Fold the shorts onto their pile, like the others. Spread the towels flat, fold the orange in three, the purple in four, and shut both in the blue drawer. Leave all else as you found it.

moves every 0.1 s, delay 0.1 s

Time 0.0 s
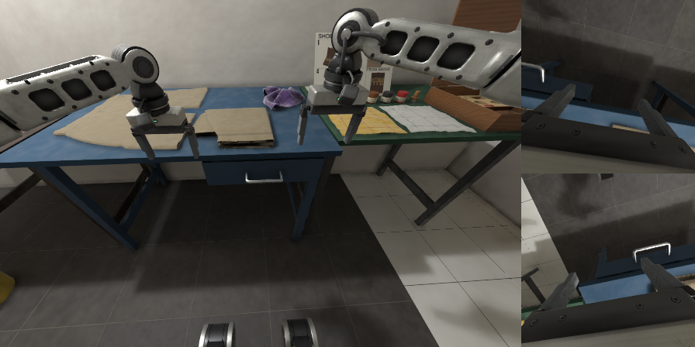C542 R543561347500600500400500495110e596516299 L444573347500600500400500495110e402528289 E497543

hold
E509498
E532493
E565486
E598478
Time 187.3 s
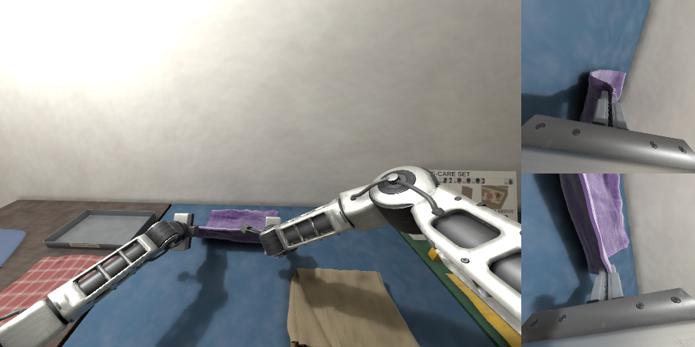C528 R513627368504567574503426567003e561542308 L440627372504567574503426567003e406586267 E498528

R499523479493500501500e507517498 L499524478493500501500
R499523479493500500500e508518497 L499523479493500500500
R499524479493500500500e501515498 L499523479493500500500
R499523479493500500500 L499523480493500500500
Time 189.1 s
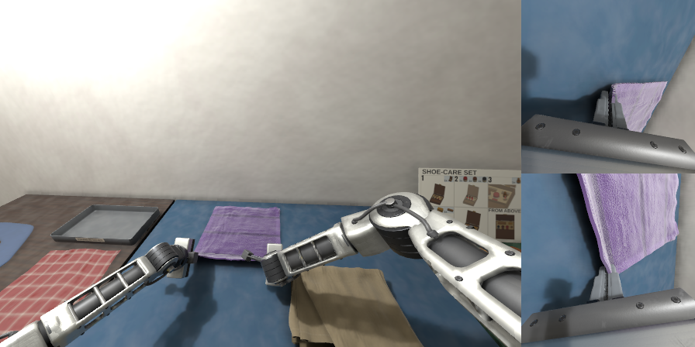C531 R520645351507580560508439579003e567552303 L447645359507580560509440579003e406588266 E501531

E553553
hold
hold
hold
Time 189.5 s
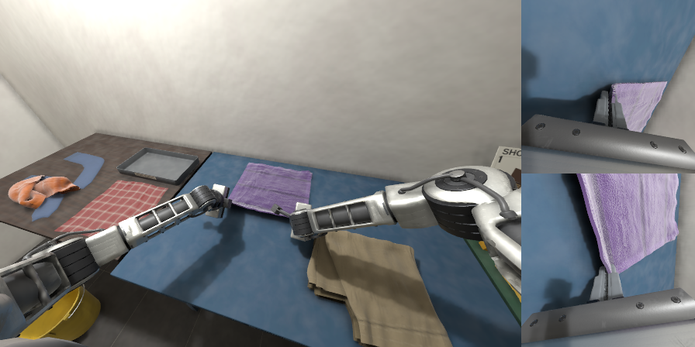C541 R541642347517580558522439576003e579549292 L471641368517580558522440577003e414584284 E511541

hold
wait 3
R500499500500500501523 L500500500500500500523
hold
L500499500
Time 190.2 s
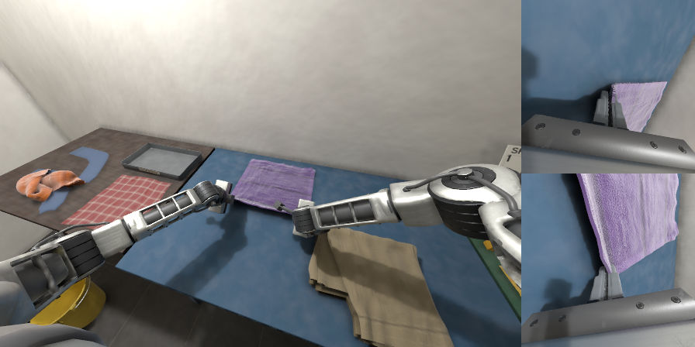C542 R542641347518580558523440576011e580549291 L472641368518580558523440576014e414584285 E512542

hold
hold
hold
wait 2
R498499495 L499500495
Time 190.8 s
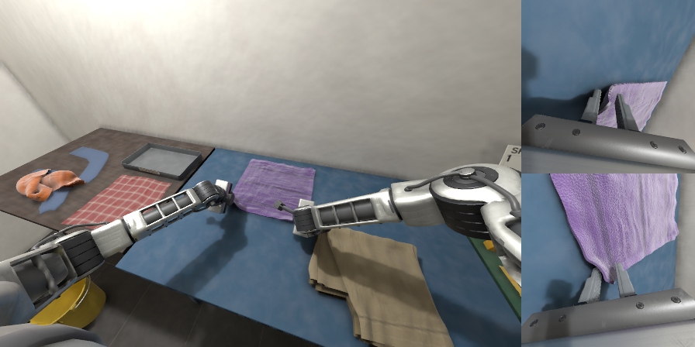C542 R542641347517580558523440576026e580548291 L472641368518580558523440576026e414584285 E512542

R496499489499500500500 L497499489499500500500
R495497484498500500500 L495497483498500501500
R494495480497500501505 L493495480497500501504e485493494
R493490477495500501500 L492491478496500501500
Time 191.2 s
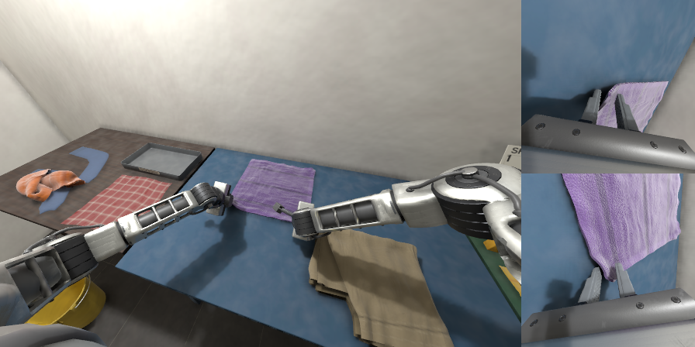C542 R540640342517581556523441577028e581547291 L471640363517581556523441578026e410583282 E512542

R493485477494500502503 L491485477494500502507
R493480478492500502500 L491480478491500503500
R494476479491500503504e506476501 L491477480490500503503
R495476480490500503500e509477499 L491476482491500503500
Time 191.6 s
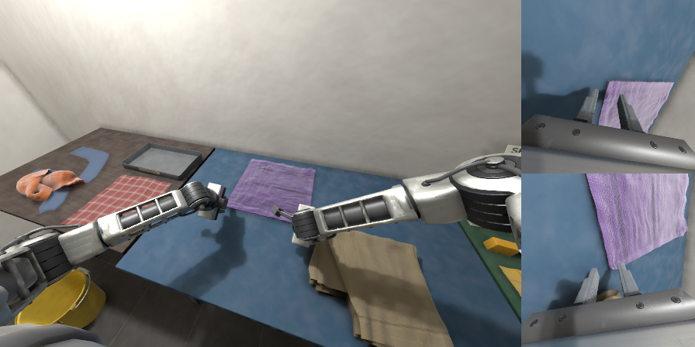C542 R537633332515587548525450583038e585539291 L467633354514587548525450583038e403577281 E512542

R497476481490500503503e511480497 L490476483491500503503
R499476481491500503500e511480497 L490476484491500503500
R502476480491500502503 L489476484491500502503
R504476480491500502500 L488476485491500502500
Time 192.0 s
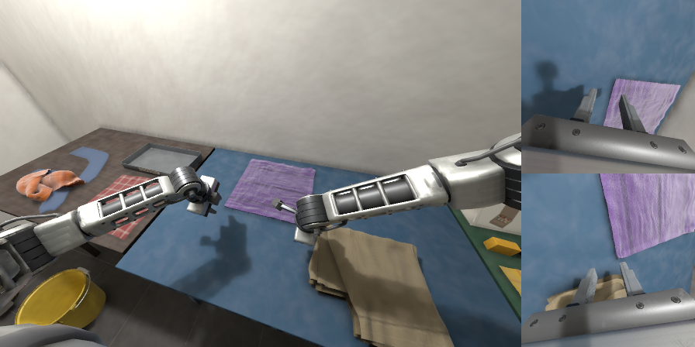C542 R536622323510593535527463589044e590530289 L462623346511593536527463589044e399571282 E512542

R506476480491500503503 L488476486491500503503
R508476481492500503500 L488476487491500503500
R510476481492500502500 L488475488491500503500
R510478483492500502500 L489477489492500502500
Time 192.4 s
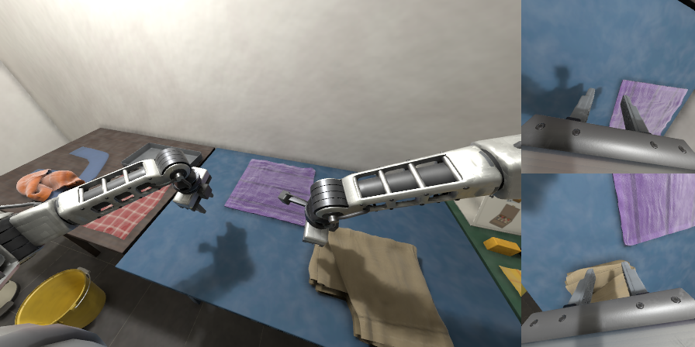C542 R539612315507597524528476593047e597523284 L457612340507597523528476593047e396566284 E512542

R510481486493500502503 L490480492493500502504
R509485489495501501500 L492486494495500502500
R506489492496501501500 L495490497497500501500
R503495497 L497495498
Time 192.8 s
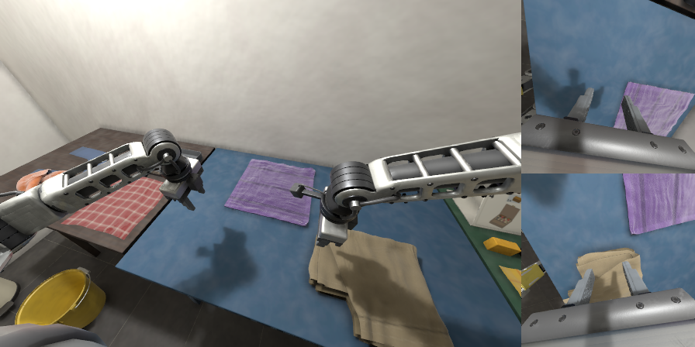C542 R543605309505599515529484594050e602520280 L454605337504599515529484595051e395563285 E512542

L499498500499500500500
R500500500
hold
B499500501
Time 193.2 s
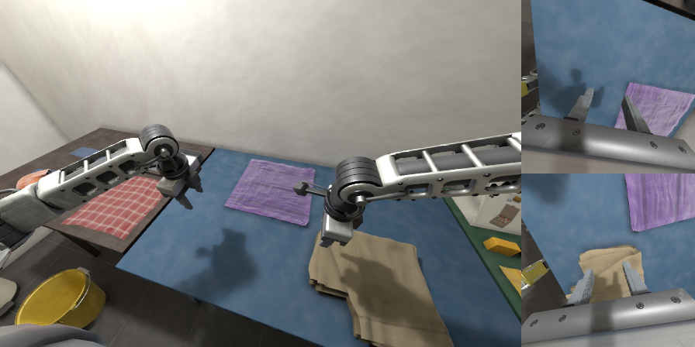C542 R544603308504599513529486595050e603519279 L453603336504599513529486595051e395562285 E512542

B495500508
B486500522
L499500499 B475499538
R498499499500499500500 L498499498 B466498551
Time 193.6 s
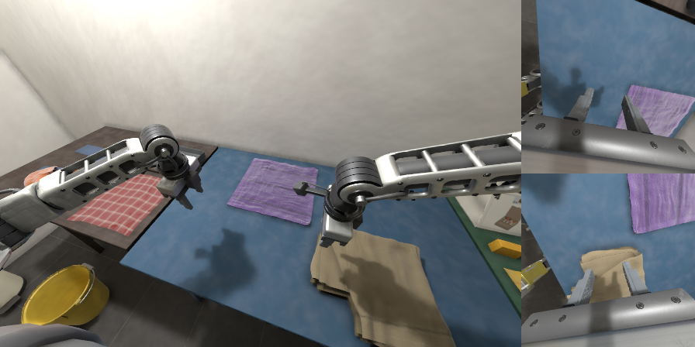C542 R544604308504599513529486595050e602519279 L453604336504599513529486595051e393562281 E512542

L498499498 B460498561
B456498568
B454497571
L500500499 B455497570
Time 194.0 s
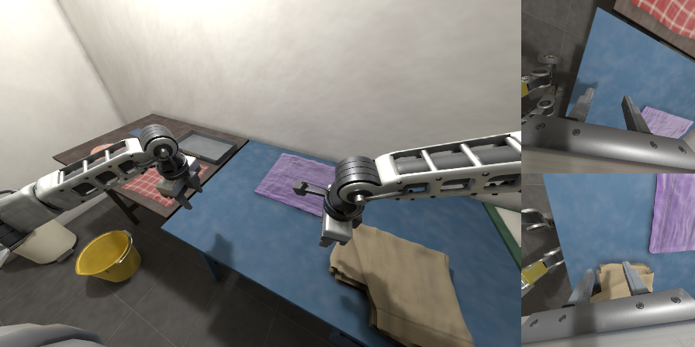C542 R543603309504599513528486595050e603519279 L453603336504599513529486595051e395562285 E512542

B458497565
B464498556
B472499544
B481499529
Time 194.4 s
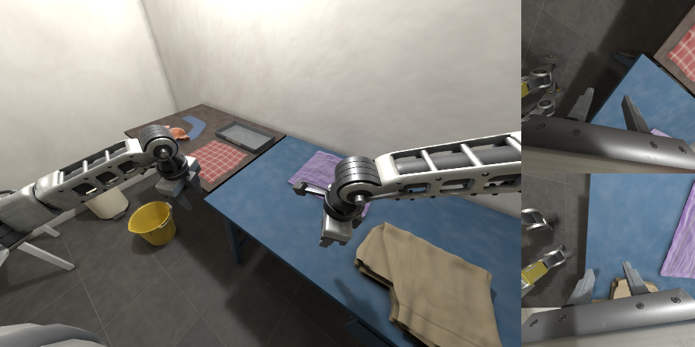C541 R544603309504599513528486595050e602519280 L453603336505599514529486595051e394562282 E512542

R501501501 B491499513
R502501500 L502500502 B499500506
B502500510
L500501501 B501500520
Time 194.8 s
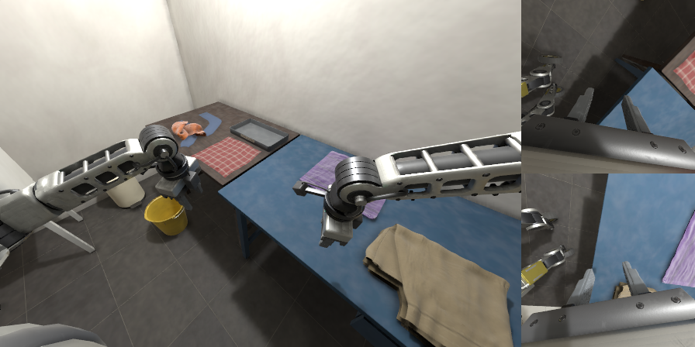C542 R544603309504599513528486595050e603519280 L453603336504599514529486595051e394563285 E512542

B500500531
R499499500 B499501540
R499500501 L499500500 B499500548
B499500555
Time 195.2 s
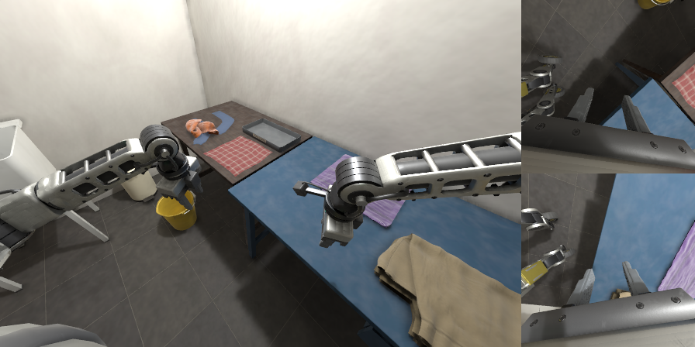C542 R544603309504599513528486595050e603519279 L453603336504599513529486595051e395563285 E512542

B500500562
L500500499 B500500568
B500500573
R499500500 L499500500 B500500576
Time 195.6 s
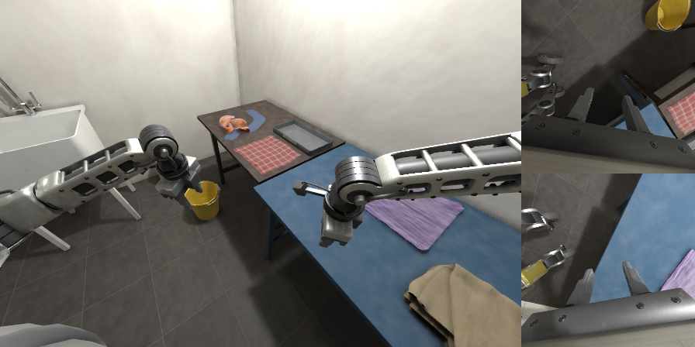C542 R544603309504599513528486595050e602519282 L453604336504599513529486595051e393562281 E512542

B500500579
B500500581
B500500582
B500500581
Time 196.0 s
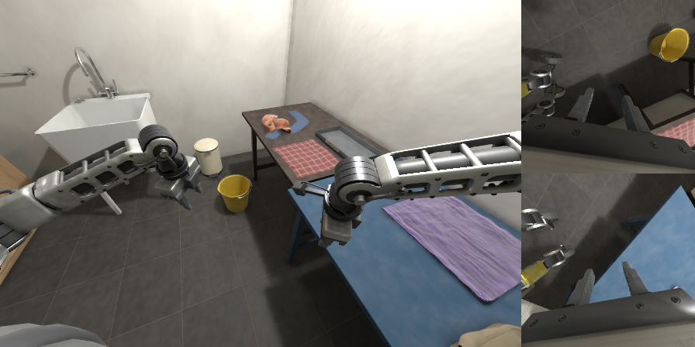C542 R543603309504599513528486595050e601519283 L452603336504599513529486595051e392562281 E512542

B500500579
B500500576
B500500572
B500500567
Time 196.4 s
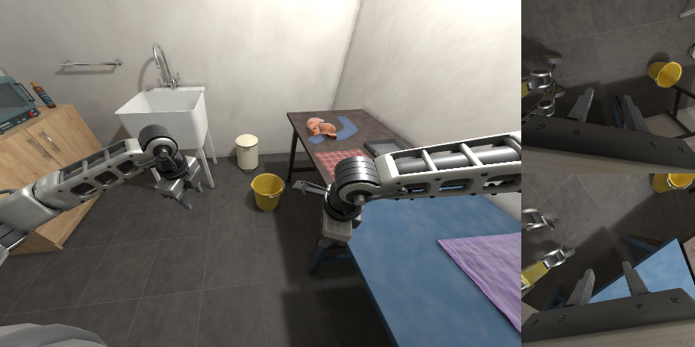C542 R543603309504599513528486595050e602519282 L452603336505599513529486595051e393562282 E512542

B500500561
B500500555
R501500500 L501500500 B500500547
B500500538
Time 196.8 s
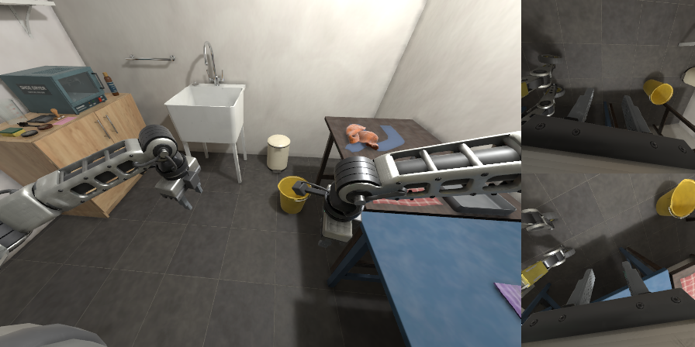C542 R543603309504599513528486595050e603519280 L452603336505599513529486595051e394562285 E512542

B500500529
B500500520
L501500500 B500500511
R501500499
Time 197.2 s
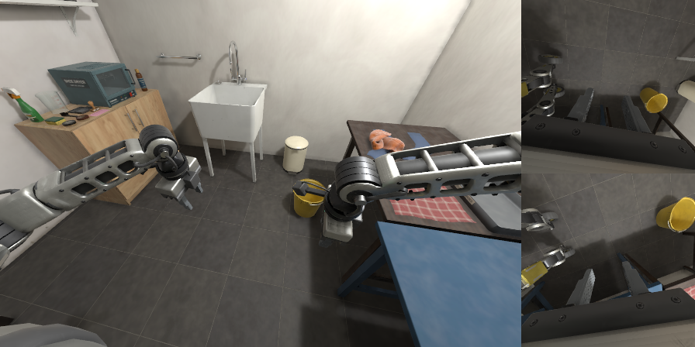C542 R544603309504599513528486595050e603519280 L453603336504599513529486595051e395562285 E512542

hold
hold
hold
hold
E493500
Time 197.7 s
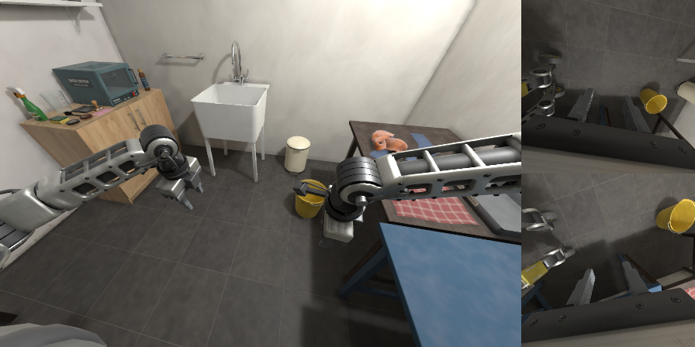C542 R544603308504599513528486595050e604519279 L453603336504599513529486595051e395562285 E512542

E474500
E455500
E450500
E464500
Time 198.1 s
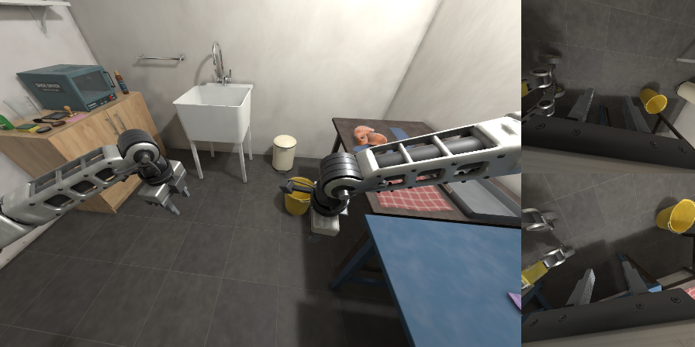C542 R532603313502599514515486598050e596519293 L438603328502599514515486598051e388562269 E504542

hold
hold
hold
hold
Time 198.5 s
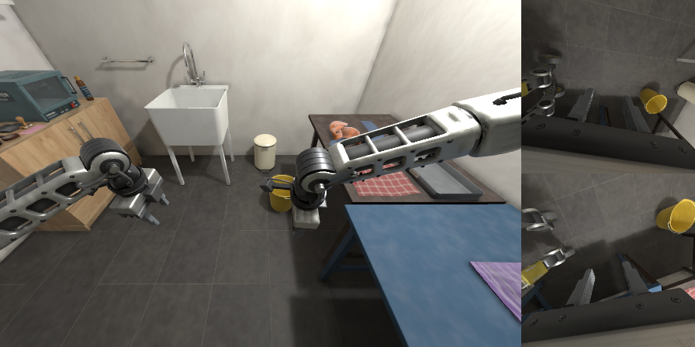C542 R527603315501599514508486599050e591519299 L432603323501599514508486599051e386563261 E500542

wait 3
B504500500
B511500500
B519500500
B527500500
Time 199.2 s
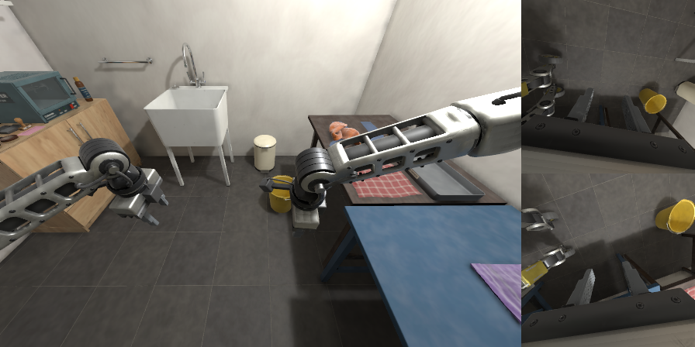C541 R527603315501599514508486599050e591519298 L432603324501599514508486599051e386563261 E500542

B534500500
B540500501
B546500501
B552500501
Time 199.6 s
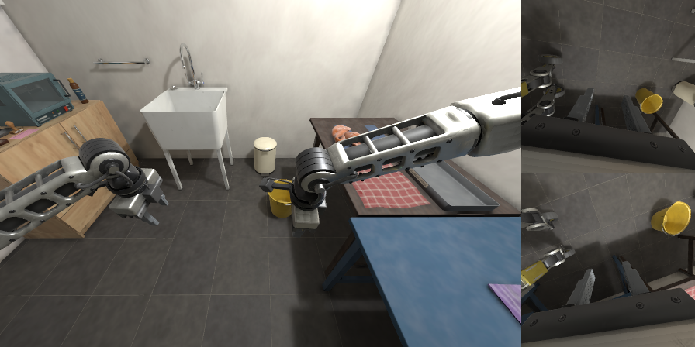C542 R527603315501599514508486599050e591519299 L432603324501599514508486599051e386563261 E500542

B557500500
B561500500
B565500501
B568500501
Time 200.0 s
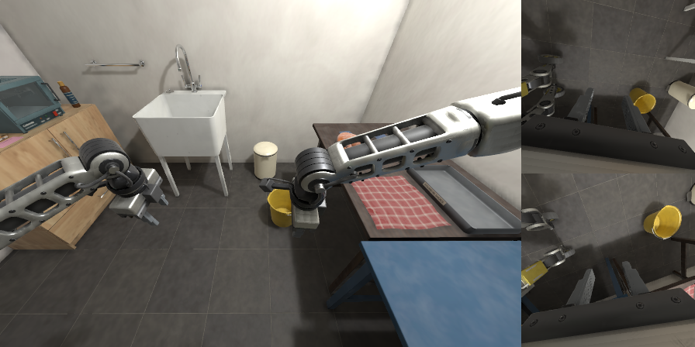C542 R527603315501599514508486599050e591519299 L432603323501599514508486599051e386563261 E500542

B570500501
B572500501
B573500501
B572500501
